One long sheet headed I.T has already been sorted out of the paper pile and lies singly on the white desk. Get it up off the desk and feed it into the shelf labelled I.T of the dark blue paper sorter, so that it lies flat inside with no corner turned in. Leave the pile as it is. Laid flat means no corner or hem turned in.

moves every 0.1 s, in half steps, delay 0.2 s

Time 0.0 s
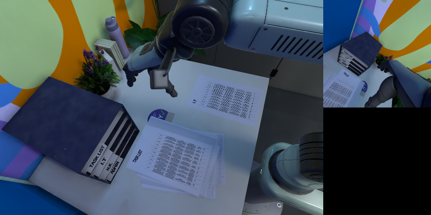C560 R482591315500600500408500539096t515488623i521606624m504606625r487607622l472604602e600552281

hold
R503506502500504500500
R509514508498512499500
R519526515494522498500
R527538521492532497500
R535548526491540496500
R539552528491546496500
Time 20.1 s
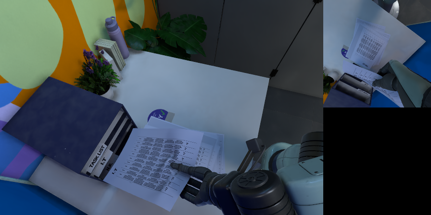C560 R494624273417531547525595482000t515542626i521553626m504551627r487547622l472549609e616554273

R462510520504502498500
R442520529504504498500
R434532533506504499500
R433548532506504502500
R437566530507504504500
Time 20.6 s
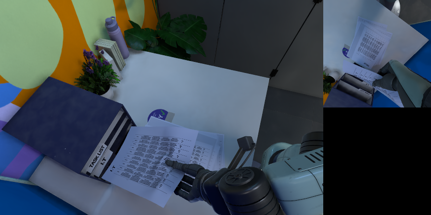C560 R489626276418531548526595483000t515542626i521553626m504551627r487547622l472549609e609552275

R443580524507502507500
R447590522506502509500
R447594522505502511500
R442596521505502511500
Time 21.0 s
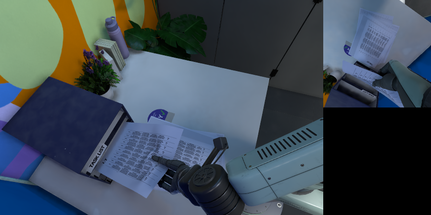C560 R478635281419528551524596486000t515542626i521553626m504551627r487547622l472549609e592552285

R434594526507502512500
R428590529507500512500
R421580536507500512500
R416570540505500511500
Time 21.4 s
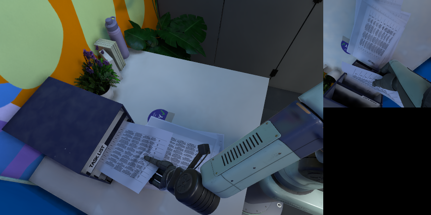C560 R469650285418521553518598489000t515542626i521553626m504551627r487547622l472549609e572556292

R412556542505500511500e406550526
R411546543506500509500
R409536545
R412530545504498505500
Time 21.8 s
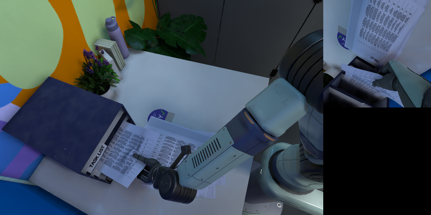C560 R455663291417514554512599492000t515542626i521553627m504551627r487547622l472549609e554563295

R424524538504498505500
R438518531
R462510518
hold
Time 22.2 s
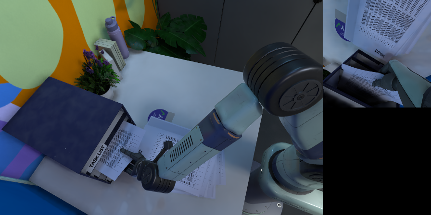C560 R440668298416510554509599495000t515542626i521553627m504551627r487547622l472549609e543571299

hold
R499500502
hold
hold
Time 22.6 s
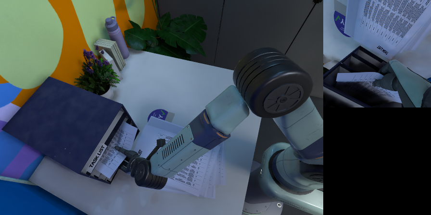C560 R436669300416509554508600495000t515542626i521553627m504551627r487547622l472549609e540574300

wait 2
Rt501507497i500497498m500499498r500504500l500504500
Rt501496499i500508501m500507499r500510500l499509500
Rt500487499i500511499m500515500r500513500l500515500
Rt500485499i500511499m500513499r500514500
hold
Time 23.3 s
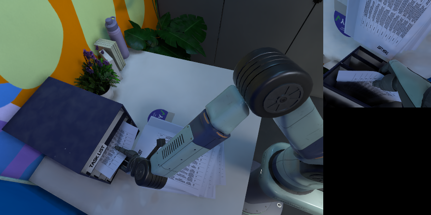C560 R436669301416509554508600495000t515542625i521555626m504552626r487551622l472552609e540574300

Rt500495499i500503499r500506500l501506500
Rt500499500
hold
R500502500498494499500
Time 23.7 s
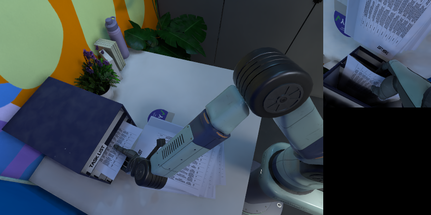C560 R436669301416509554508600495022t515528624i521566625m504565625r487565622l472565609e540574300

R502504501498488496500
R502508504496482495500i500500501
R501510506496480492500
R493514510497484493500
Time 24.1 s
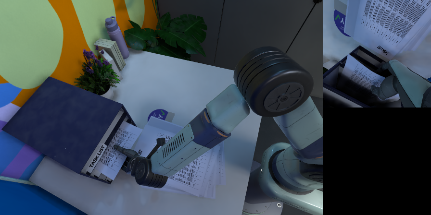C560 R435670300415510552509600495022t515528624i521565625m504565625r487566622l473568609e540573300

R484516513498490496500
R471516519
R459514521
R450510524
